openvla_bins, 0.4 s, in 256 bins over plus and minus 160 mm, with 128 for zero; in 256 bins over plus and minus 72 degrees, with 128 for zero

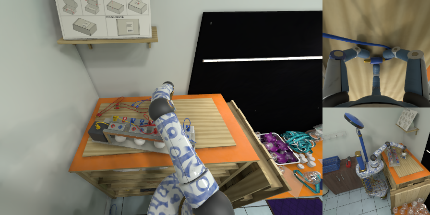R 38 47 967, -1 67 74, 43 -66 61, 34, tips 0 -25 132, 21 13 132, -21 12 132. Base. Head -3 46. Camera 1597, 0 -70 -72

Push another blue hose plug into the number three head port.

129 128 128 128 128 128 41 128 133 126 123 125 125 133 125 126 128 128 128 128 128
